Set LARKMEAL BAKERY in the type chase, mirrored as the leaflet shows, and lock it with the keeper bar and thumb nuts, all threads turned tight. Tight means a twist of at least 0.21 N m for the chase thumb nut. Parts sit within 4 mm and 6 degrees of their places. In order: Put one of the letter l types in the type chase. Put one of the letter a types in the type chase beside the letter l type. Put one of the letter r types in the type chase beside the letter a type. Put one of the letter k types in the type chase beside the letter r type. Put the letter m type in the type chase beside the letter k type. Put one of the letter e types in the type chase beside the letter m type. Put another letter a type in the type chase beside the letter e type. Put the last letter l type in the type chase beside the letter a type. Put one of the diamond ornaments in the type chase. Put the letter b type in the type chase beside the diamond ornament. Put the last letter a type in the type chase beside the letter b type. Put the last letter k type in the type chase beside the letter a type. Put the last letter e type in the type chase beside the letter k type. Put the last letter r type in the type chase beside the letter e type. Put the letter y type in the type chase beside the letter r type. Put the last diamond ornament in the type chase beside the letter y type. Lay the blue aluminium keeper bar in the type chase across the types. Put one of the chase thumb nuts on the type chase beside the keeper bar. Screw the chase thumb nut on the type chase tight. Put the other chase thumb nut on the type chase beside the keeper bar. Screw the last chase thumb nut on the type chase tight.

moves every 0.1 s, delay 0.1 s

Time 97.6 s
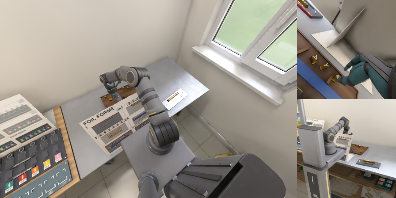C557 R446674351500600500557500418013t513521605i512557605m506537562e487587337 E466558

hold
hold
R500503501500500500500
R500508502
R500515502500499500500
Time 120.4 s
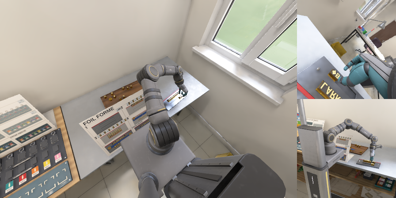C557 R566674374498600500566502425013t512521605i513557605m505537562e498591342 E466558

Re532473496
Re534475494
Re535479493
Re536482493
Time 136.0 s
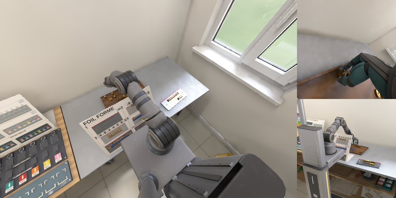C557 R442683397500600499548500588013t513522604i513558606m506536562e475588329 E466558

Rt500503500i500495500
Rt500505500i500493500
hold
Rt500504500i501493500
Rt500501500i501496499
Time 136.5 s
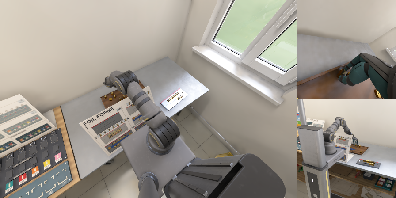C557 R442683397500600500548500588007t513525605i513553606m506536562e475588329 E466558

Rt500504499i501493498m500500498
Rt500505498m500500497
Rt501508498i501493498
R501497500m500500497
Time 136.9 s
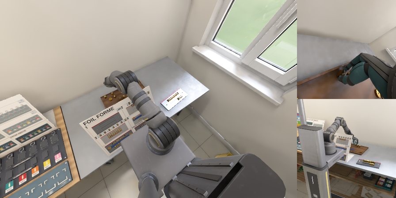C557 R442683397500600500548500587006t513525605i513550606m506536561e475588329 E466558

R501488500t500506499m500500497
R502476500500499500500
R510456500501496500500e517464494
R519439499501492500500
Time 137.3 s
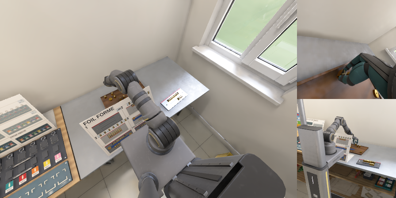C557 R442680397500600500548500588006t513525605i513550606m506537558e476585328 E466558

R531428498501487499500
R540426497501483499500
R546427496502481499500
R550428495502480499500
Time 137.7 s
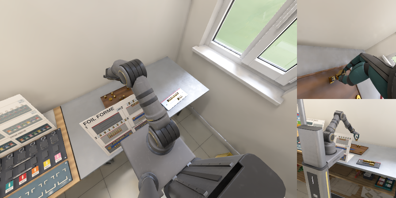C557 R450659397500600501537499593006t513525605i513550606m506537557e486567323 E466558

R552430494502480499500t501507498m500500499
R555433494502479499500
R559437492502479499500
R562443491502479499500
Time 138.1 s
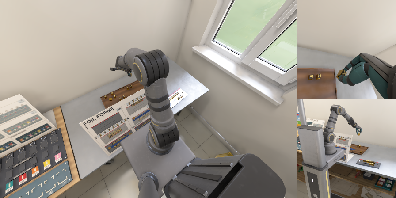C557 R467635395500600504514496599006t513525605i513550606m506537557e502550309 E466558

R563456489501480499500
R563468489501482499500
R562484487501483500500
R563499486502485500500
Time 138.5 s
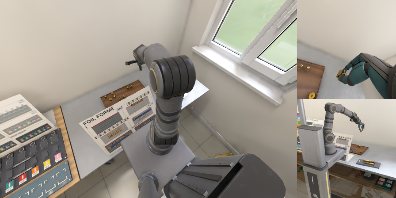C557 R488619391500600506491494599006t513525605i513550606m506537556e512543293 E466558

R563514484502485501500
R564528482502485500500
R564538481502484500500
R563547480502484500500
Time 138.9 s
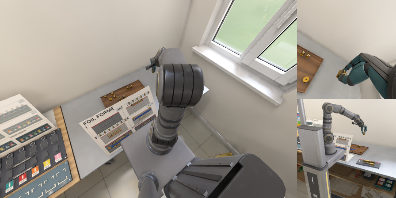C557 R509622386498600508474492596006t513525604i513550606m506537556e515543288 E466558

R561553481502485500500
R559558480502485500500
R557560480502485500500
R556562480502485500500t502507499i500494499e545526544
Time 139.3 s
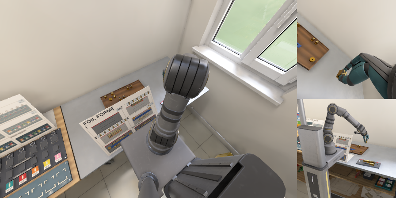C557 R530639379495599509457490590006t513525604i513550606m506537556e521545298 E466558

R554563480501486500500
R552563481501487500500
R548562481501487501500
R537553485501490500500
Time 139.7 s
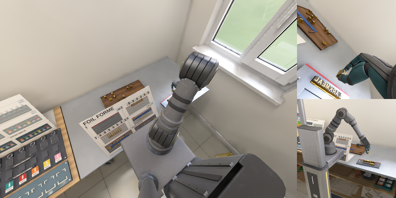C557 R548660372493599510443488581006t514526605i513551607m506536556e537555312 E466558

R525542490501493500500
R512525495
hold
hold
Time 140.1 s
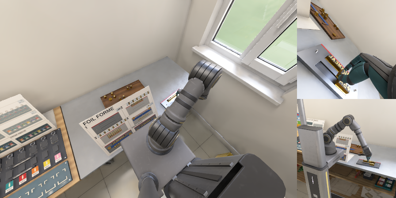C557 R559676368491599511435486575006t514526605i513551607m506536556e549567319 E466558

hold
hold
hold
R499499501t499506498i501493497
hold
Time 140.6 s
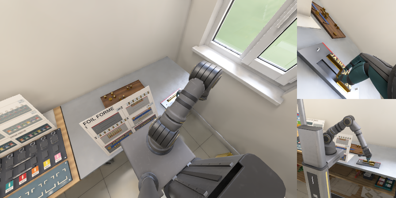C557 R559676368492599511435486575006t514526605i513551607m506536556e549568319 E466558

hold
R499499501
hold
hold
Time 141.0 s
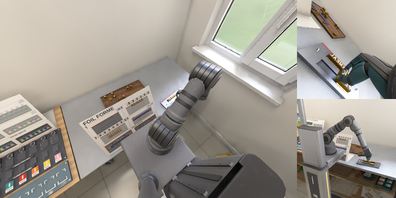C557 R559676368492599511435487575006t513525605i513551606m506536556e549568319 E466558

R499505500500499500500
R498510501500498500500
R499514501
R500513502
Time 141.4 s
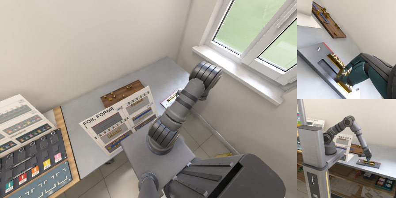C557 R558678369491599511434486574006t513525605i513551606m506536556e549569320 E466558

R501509501
R501505500
R501502499
R501501499499500499500
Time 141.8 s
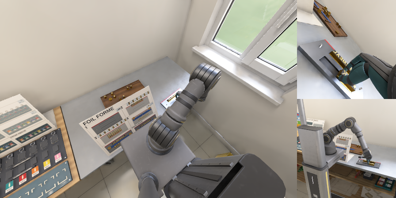C557 R559681369491599510434486574006t513525605i513551606m506536556e551571321 E466558

R499501500496500496500
R498502502493500493500
R498503504492500492500
R499503505492500493500
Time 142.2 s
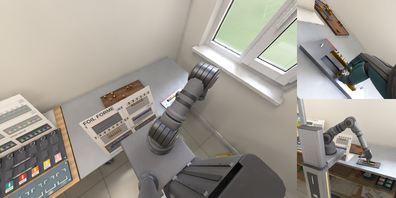C557 R559682369496600506433493574006t513525605i513551606m506536556e549571322 E466558

R500503504
R499502502
hold
hold
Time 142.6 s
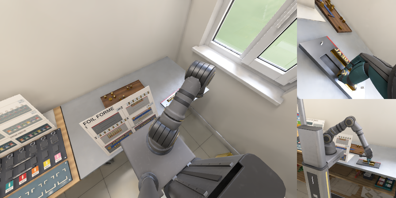C557 R559683369501600500433500574006t513525605i513550605m506536556e547570324 E466558

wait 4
R500501500
hold
hold
hold
Rt500503499i500497499
R499500501t500499500i500499500
R499499501i500501500
R499497501t500498500i500502500
R499489500t500498500i500502500
R497478501t500497500i500503500
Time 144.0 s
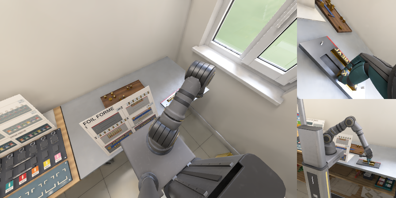C557 R559683369501600500433501574008t513523605i513552606m506536556e546570324 E466558

R486461504500503500500t500497500i500504500
R472446507500505500500t500499500i500504500m500500502
R457438510500508500500m500500504
R448436512500509500500
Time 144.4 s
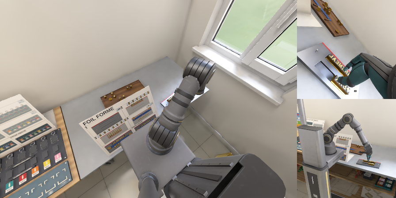C557 R555672370501600500435500576013t513521605i513556606m506536557e541562320 E466558

R443439513500510501500m500500504
R440440513499510501500
R439442513499511501500
R438442513500511500500
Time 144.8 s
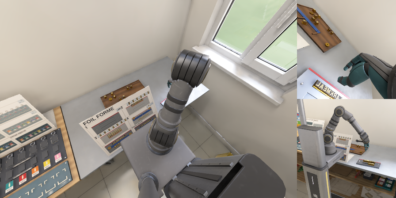C557 R537651374501600500444500583013t513521605i513557606m506536561e526549307 E466558

R437445514500511500500
R435447513500511501500
R432451513500511501500
R429454513500511501500
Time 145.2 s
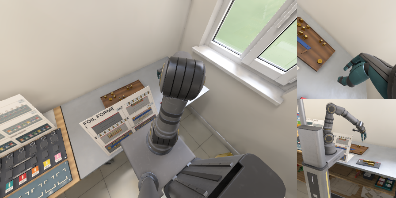C557 R516632378502600500455501589013t513521605i513557606m506536562e517543292 E466558

R425462512500511501500
R422472512500512501500
R420489509500512501500
R419505507500511501500
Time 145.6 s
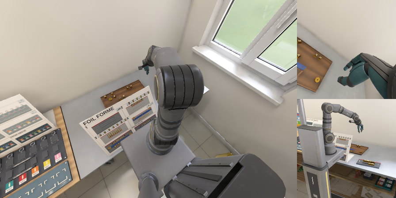C557 R492619382501600500466501594013t513521605i513557606m506536562e513543287 E466558

R421523505500511501500
R425536503501511501500
R430547501501511501500
R434553499501511501500
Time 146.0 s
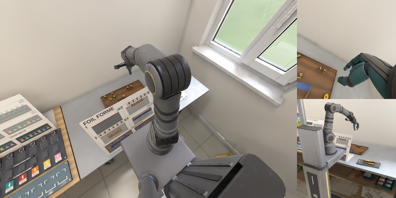C557 R465623384501600499479501598013t513521605i513557606m506536562e508545297 E466558

R438558498501511500500
R442562498501510500500
R445564498501510500500
R448566497500510501500
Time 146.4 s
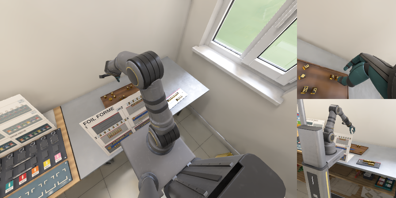C557 R443642383501600499491501600013t513521605i513557606m506536562e494553310 E466558

R450567497500510501500
R455566497501509500500
R466556498501507500500
R479542498
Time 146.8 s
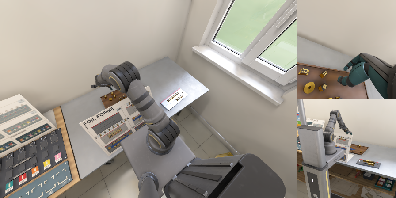C557 R425664382500600499502501600013t513521605i513557606m506536562e476569317 E466558

R492524500
hold
R501503501500501500500
R501500501
